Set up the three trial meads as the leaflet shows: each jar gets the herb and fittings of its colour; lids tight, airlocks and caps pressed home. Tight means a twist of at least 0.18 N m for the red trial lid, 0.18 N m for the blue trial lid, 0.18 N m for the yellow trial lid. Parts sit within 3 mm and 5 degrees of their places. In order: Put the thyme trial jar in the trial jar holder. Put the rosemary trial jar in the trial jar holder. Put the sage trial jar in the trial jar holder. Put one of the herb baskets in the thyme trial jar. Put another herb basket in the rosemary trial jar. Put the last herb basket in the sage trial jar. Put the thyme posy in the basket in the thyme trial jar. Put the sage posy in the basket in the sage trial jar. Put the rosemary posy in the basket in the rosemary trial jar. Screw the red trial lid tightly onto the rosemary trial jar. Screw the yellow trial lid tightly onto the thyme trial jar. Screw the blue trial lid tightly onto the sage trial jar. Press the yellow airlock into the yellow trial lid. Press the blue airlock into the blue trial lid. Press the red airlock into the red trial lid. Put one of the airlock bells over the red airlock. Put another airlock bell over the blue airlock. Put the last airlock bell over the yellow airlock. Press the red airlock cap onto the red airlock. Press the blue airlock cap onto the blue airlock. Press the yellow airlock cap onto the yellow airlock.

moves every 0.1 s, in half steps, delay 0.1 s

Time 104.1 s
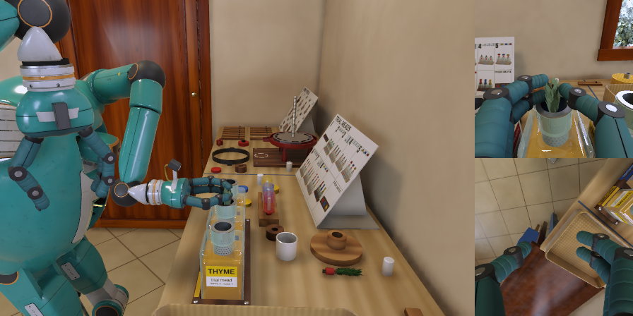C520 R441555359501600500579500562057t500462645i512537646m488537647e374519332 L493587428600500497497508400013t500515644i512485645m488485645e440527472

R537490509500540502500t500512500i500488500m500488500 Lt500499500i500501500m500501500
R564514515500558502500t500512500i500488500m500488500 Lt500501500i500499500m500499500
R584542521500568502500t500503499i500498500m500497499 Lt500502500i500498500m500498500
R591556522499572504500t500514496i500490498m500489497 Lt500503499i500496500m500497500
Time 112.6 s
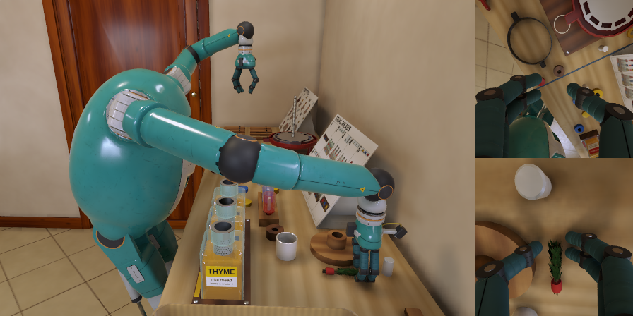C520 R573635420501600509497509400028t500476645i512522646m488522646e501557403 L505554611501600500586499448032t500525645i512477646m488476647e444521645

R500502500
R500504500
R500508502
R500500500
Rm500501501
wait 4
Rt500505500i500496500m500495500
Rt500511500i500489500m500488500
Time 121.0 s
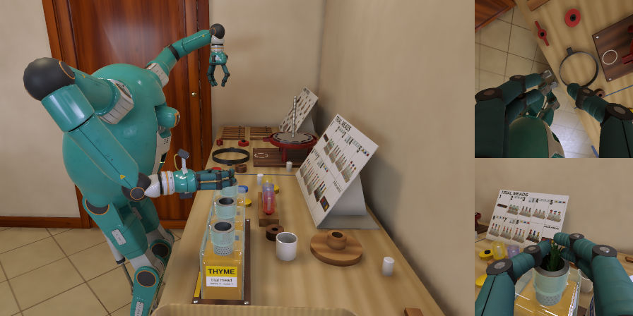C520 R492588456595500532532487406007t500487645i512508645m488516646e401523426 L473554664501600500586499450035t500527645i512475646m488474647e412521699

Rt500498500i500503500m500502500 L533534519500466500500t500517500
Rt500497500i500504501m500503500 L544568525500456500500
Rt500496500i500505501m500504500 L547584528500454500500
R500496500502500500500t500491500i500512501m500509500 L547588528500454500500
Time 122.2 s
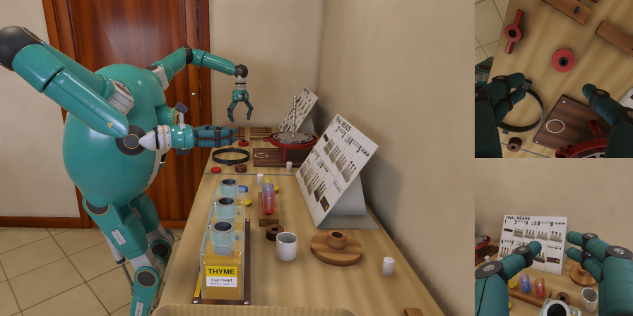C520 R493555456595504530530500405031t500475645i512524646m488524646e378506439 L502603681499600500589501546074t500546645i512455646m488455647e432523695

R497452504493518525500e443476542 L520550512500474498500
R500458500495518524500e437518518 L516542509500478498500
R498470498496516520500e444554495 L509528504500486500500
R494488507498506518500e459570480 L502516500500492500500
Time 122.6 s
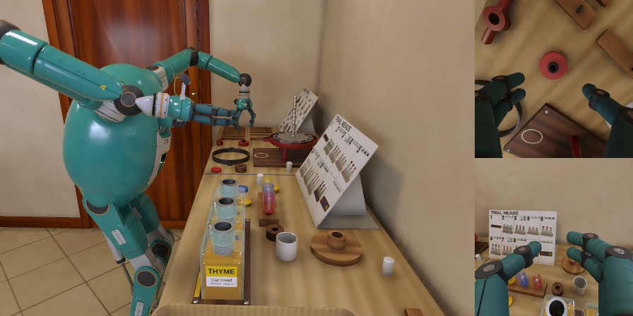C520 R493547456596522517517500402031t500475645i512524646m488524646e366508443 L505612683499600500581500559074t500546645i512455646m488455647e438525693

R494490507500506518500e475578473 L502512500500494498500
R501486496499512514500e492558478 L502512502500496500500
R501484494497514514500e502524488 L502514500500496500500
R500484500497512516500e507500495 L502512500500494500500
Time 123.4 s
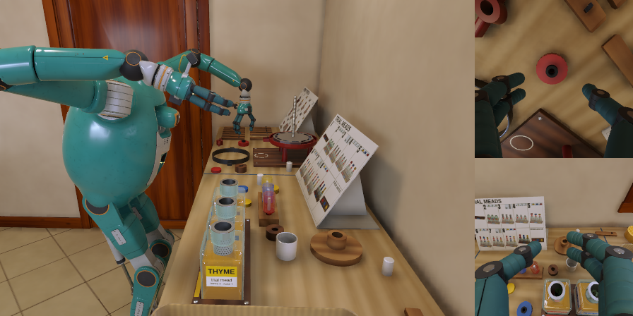C520 R491542456590543503503500400031t500475645i512524646m488524646e364518439 L505617684500600500576500565074t500546645i512455646m488455647e439526693

R455512501506540560500e554468486
R453522501512542564500e576474479
R453528499516544564500
R453530499520544565500
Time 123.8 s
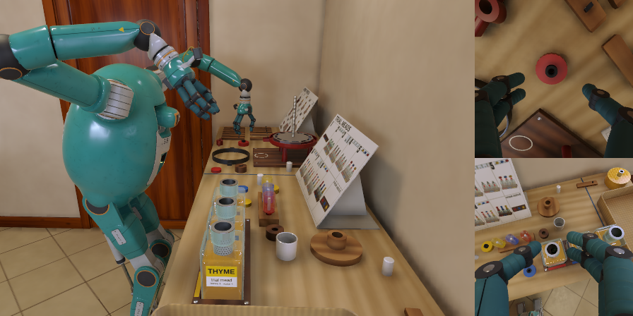C520 R481546456560578484474501404031t500475645i512524646m488524646e375512436 L505618683500600500576500565074t500546645i512455646m488455647e440526693

R456528497527542560500
R456530495531542557500
R460528496531538551500
R468524496527530540500
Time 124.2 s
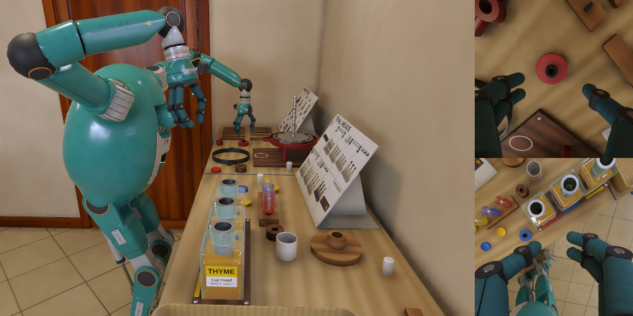C520 R470552455516598490444501417031t500475645i512524646m488524646e392511432 L505618683500600500576500565074t500546645i512455646m488455647e440526693

R478516496517520526500
hold
R498502500502502502500
hold
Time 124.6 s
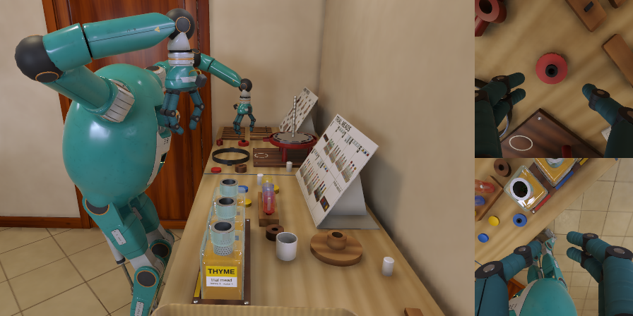C520 R466555455500600500435500424031t500475645i512524646m488524646e397513431 L505618683500600500576500565074t500546645i512455646m488455647e440526693

hold
L496516501
L491538502500498500500
L492552500
L496554499
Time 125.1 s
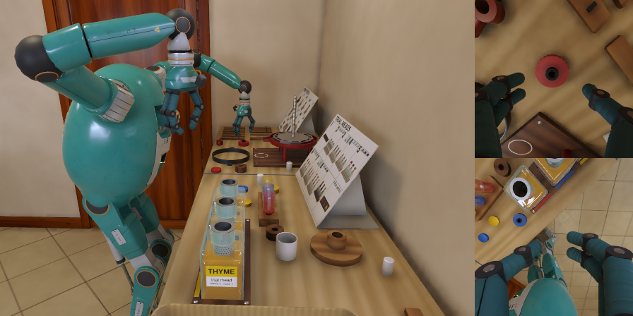C520 R466555455500600500435500424031t500475645i512524646m488524646e397513431 L504623684500600500575500566074t500546645i512455646m488455647e441528693

L500548500
L500536500
L500524500
L500514500
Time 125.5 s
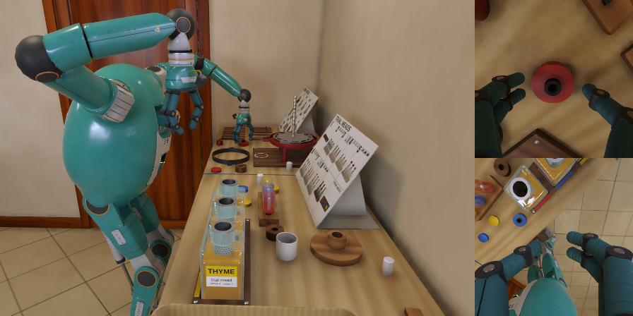C520 R466555455500600500435500424031t500475645i512524646m488524646e397513431 L504632684500600500575500566074t500546645i512455646m488455647e444531692

L500508500
hold
hold
Lt500499500i500501500m500501500
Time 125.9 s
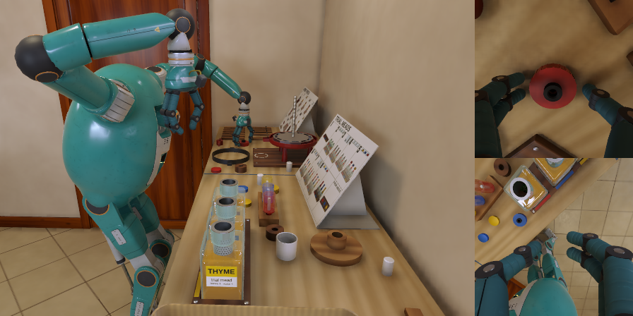C520 R466555455500600500435500424031t500475645i512524646m488524646e397513431 L504634684500600500575500566074t500546645i512455646m488455647e444532692

Lt500490500i500509500m500509500
Lt500488500i500512500m500512500
Lt500488500i500512500m500512500
Lt500499500i500501500m500501500
Lt500489498i500508499m500508499
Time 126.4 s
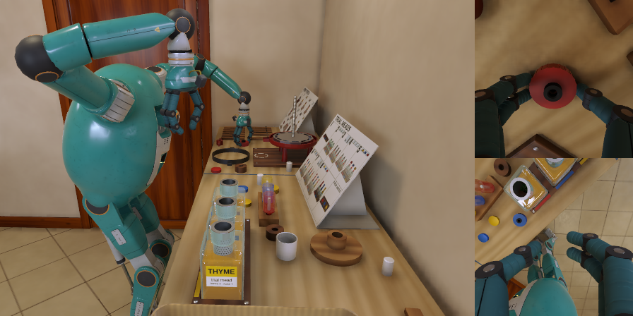C520 R466555455500600500435500424031t500475645i512524646m488524646e397513431 L504634684500600500575500566053t500535645i512465647m488466647e444532692

Lt500477493i500518496m500517496
Lt500466488i500527493m500526493
hold
L500482500t500468488i500528492m500527492
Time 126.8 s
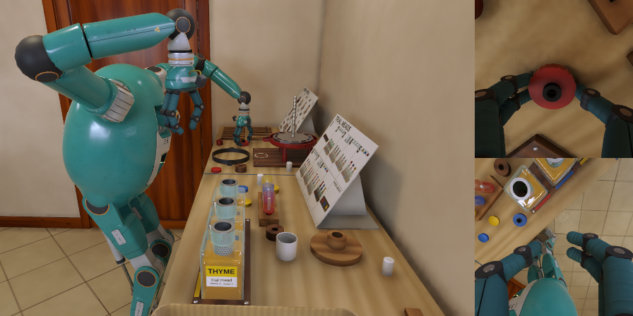C520 R466555455500600500435500424031t500475645i512524646m488524646e397513431 L504634684500600500575500566049t500532645i512466646m488467646e444532692

L500454500500496500500t500469489m500526493
L498430487500492500500t500470489i500527492
L497416465500488500500t500471490i500526493m500525493
R500500500 L496418440500486500500e485466501
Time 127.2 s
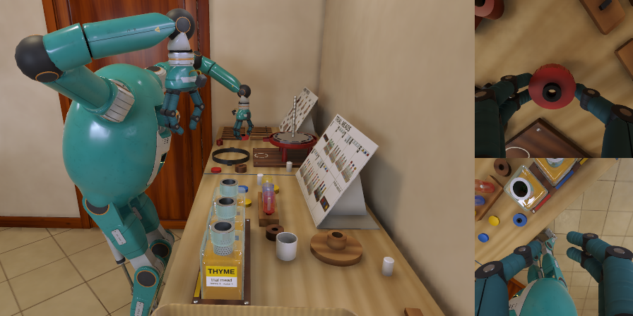C520 R466555455500600500435500424031t500475645i512524646m488524646e397513431 L504622682500600500572500569049t500532645i512466646m488467646e441529693

L493430421500486502500m500524494
L493440411500486502500t500472491
L492448407500486502500i500525494
L493448405500486500500
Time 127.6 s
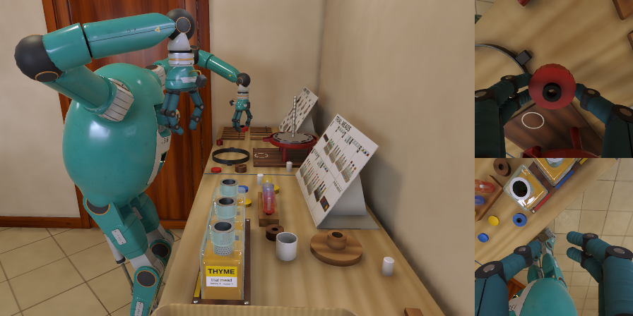C520 R466555455500600500435500424031t500475645i512524646m488524646e397512431 L503608664500600500564500577049t500532645i512466646m488467646e439522692

L491450402500486500500
Re500500502 L491452402500486502500e532472472
L491452400500486502500
L491454400500486500500
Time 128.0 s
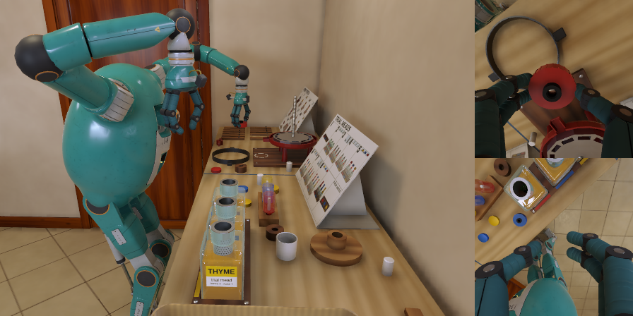C520 R466555455500600499435500424031t500475645i512524646m488524646e397512431 L501597643500600501556500583049t500532645i512466646m488467646e444518688

L491454402498484500500
L491456402498484502500
L491454400500486502500e543466447
L492454398500486500500e543462439
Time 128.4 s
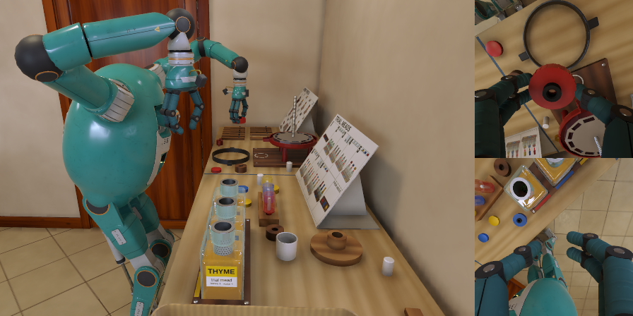C520 R466555455500600499435500424031t500475645i512524646m488524646e397512431 L499587621500600500546500589049t500532645i512466646m488467646e453512679

L491454400500486500500e539462437
L491458402500486502500e538466432
L493454403498486500500e533468429
L493460413498488500500e525472436
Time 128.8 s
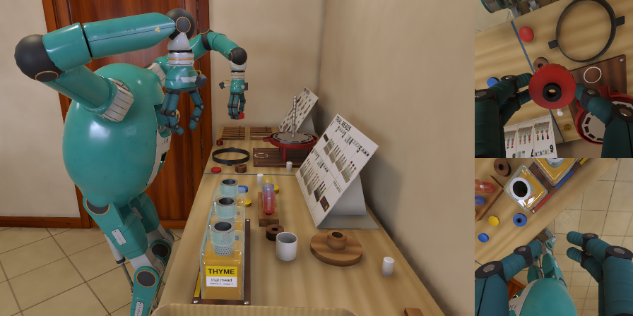C520 R466555455500600499435500424031t500475645i512524646m488524646e397512431 L498577599500600501536499593049t500532645i512466646m488467646e462504665

L494468429498490500500
L497480456500492500500
L499492484
L500498498498500500500
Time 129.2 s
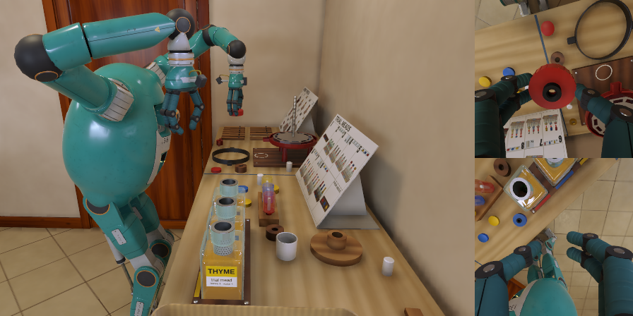C520 R466555455500600500435500424031t500475645i512524646m488524646e397512431 L497571586500600501529499596049t500532645i512466646m488467646e466499652

hold
hold
B500499500
B500497500
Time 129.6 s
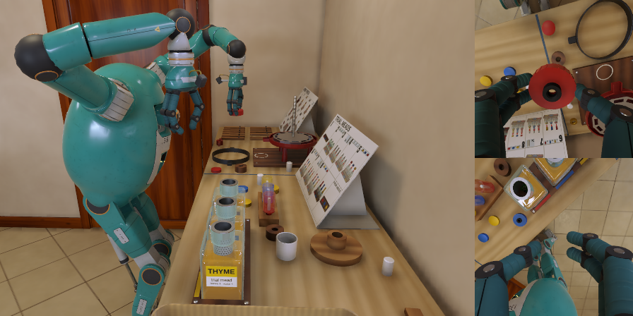C520 R466555455500600500435500424031t500475645i512524646m488524646e397512430 L497571586500600500530500595049t500532645i512466646m488467646e466499653

B500495500
B500492500
B500489500
B500486500
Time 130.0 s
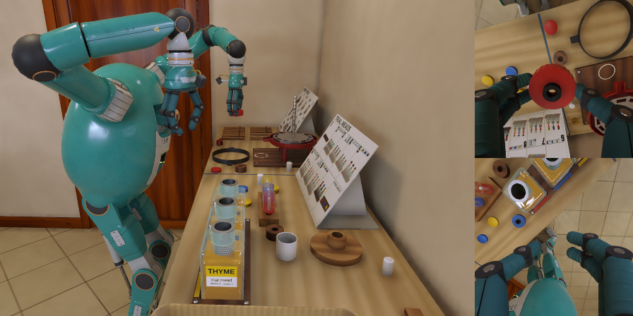C520 R466555451500600499435500424031t500475645i512524646m488524646e397512427 L497571583500600500530500595049t500532645i512466646m488467646e466499649

B500484500
B500482500
B500480500
B500477500
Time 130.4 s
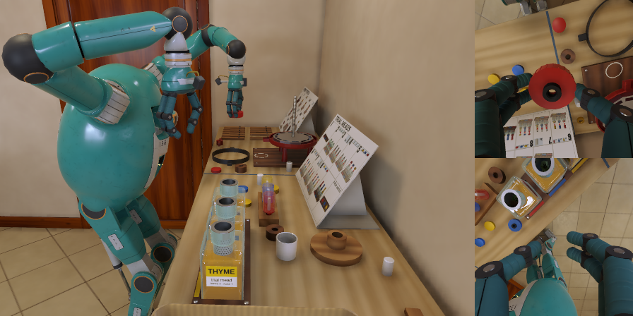C520 R466555445500600500435500424031t500475645i512524646m488524646e396512422 L496571576500600500530500595049t500532645i512466646m488467646e466499644

B500475500
B500473500
B500471500
B500469500
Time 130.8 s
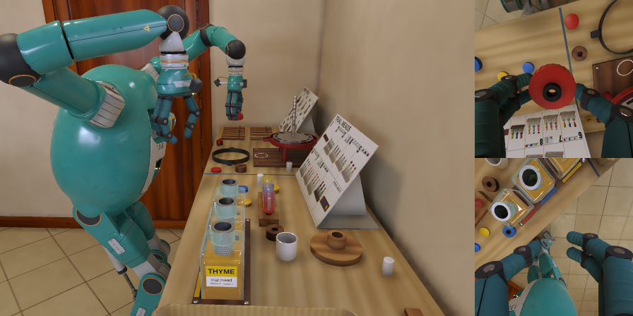C520 R466555433500600500435500424031t500475645i512524646m488524646e396512411 L496571565500600500530500595049t500532645i512466646m488467646e465499633

B500467500
B500466500
B500464500
B500463500
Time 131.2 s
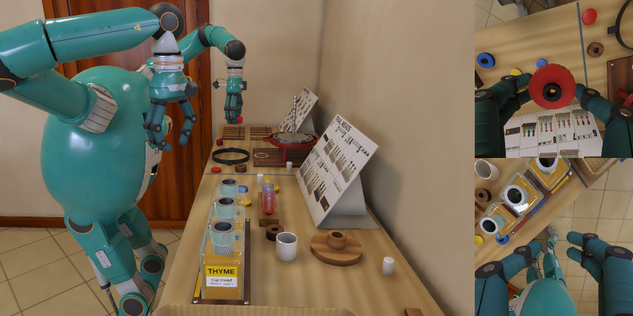C520 R465555419500600500435500424031t500475645i512524646m488524646e396512397 L496571551500600500530500595049t500532645i512466646m488467646e465499619

B500462500
B500462499
B500461499
B500460500
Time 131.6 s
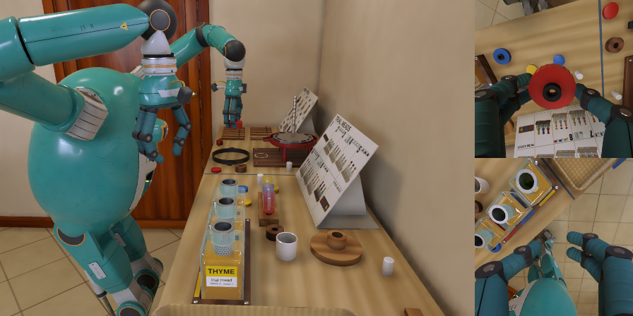C520 R465555400500600500434500424031t500475645i512524646m488524646e395512376 L496571532500600500530500595049t500532645i512466646m488467646e465499598

B500460500
B500461500
B500461500
B501461500
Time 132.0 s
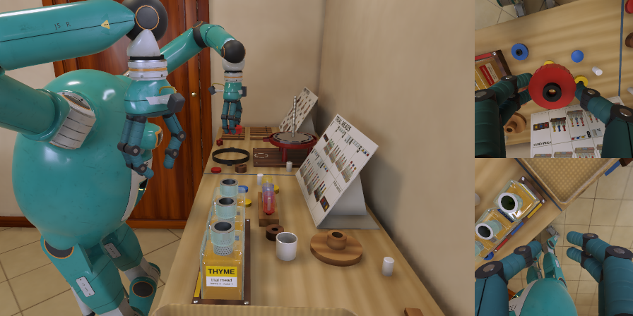C520 R464555385500600500434500424031t500475645i512524646m488524646e395512363 L495571516500600500530500595049t500532645i512466646m488467646e465499585

B501460500
B500461500
B500462500
B500464500
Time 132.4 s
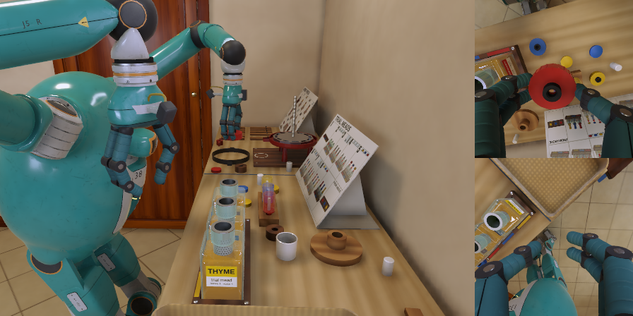C520 R464555367500600500434500424031t500475645i512524646m488524646e395512346 L495571499500600500530500595049t500532645i512466646m488467646e464499568

B500465500
B500466500
B500467500
B500469500
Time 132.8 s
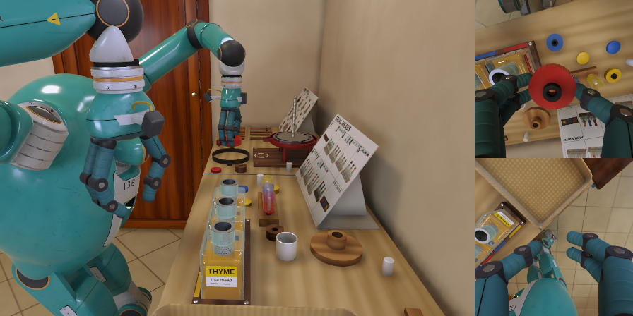C520 R464555350500600500434500424031t500475645i512524646m488524646e394512327 L495571482500600500530500595049t500532645i512466646m488467646e464499549

B500471500
B500472500
B500474500
B500477500
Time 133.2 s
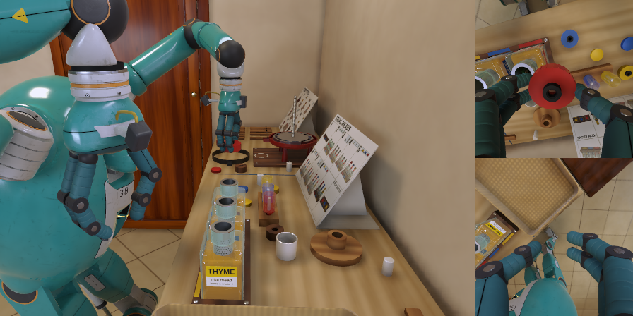C520 R464555338500600500434500424031t500475645i512524646m488524646e394512314 L494571470500600500530500595049t500532645i512466646m488467646e464499537

B500480500
B500482500
B500484500
B500486500
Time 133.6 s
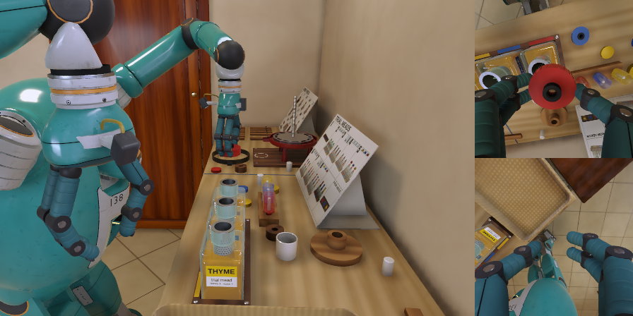C520 R463555330500600500434500424031t500475645i512524646m488524646e394512306 L494571462500600500530500595049t500532645i512466646m488467646e463499528

B500489500
B500492500
B500494500
hold
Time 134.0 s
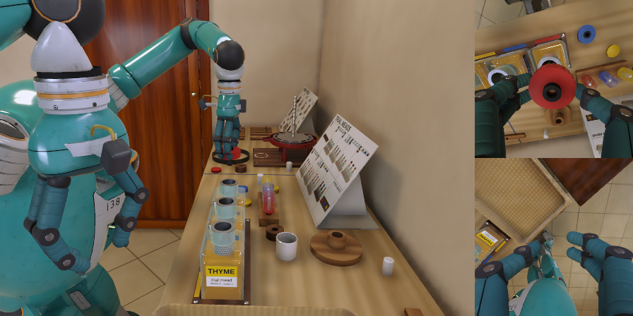C520 R463555326500600500434500424031t500475645i512524646m488524646e394512302 L494571458500600500530500595049t500532645i512466646m488467646e463499525

hold
hold
hold
hold
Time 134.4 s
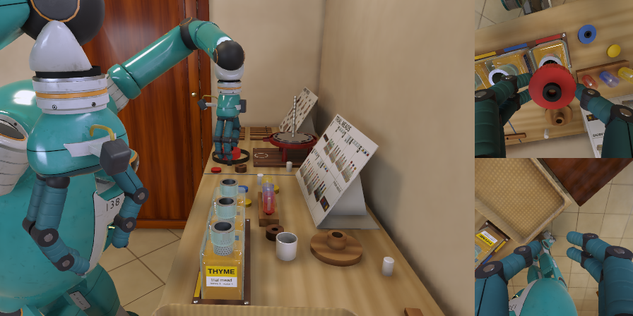C520 R463555326500600500434500424031t500475645i512524646m488524646e394512302 L494571458500600500530500595049t500532645i512466646m488467646e463499524

hold
L498510498t500473492i500525493m500523494
L499526496
L499548494
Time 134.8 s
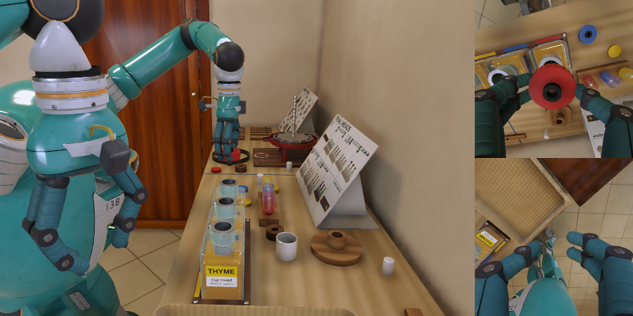C520 R463555326500600500434500424031t500475645i512524646m488524646e394512302 L494572458500600500530500595049t500532645i512466646m488467646e464499524

L499564494
L499562496
L500548498
L500534500
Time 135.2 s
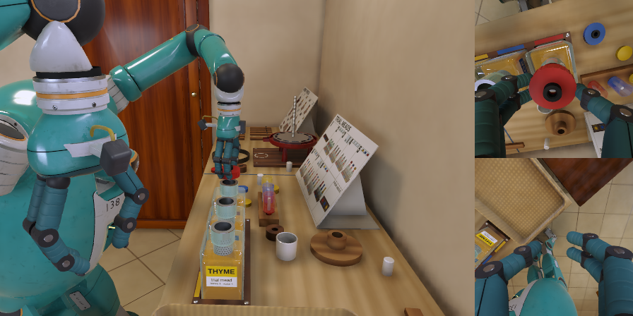C520 R463555326500600500434500424031t500475645i512524646m488524646e394512302 L494585457500600500530500595049t500533645i512467646m488467646e467504523

L500524502
L500516500
L500510500
hold
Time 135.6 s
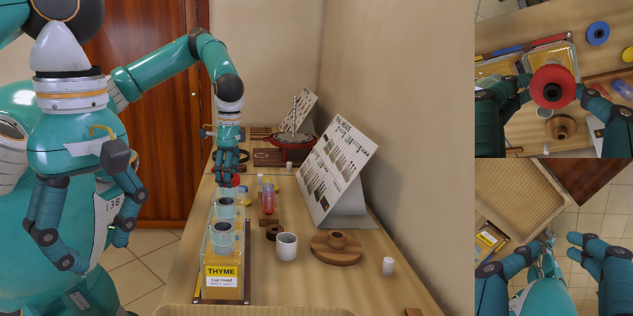C520 R463555326500600500434500424031t500475645i512524646m488524646e394512302 L494590457500600500530500595049t500533645i512467646m488467646e469507522

hold
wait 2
L500500500
L500502500500520500500
L500502500500556500500
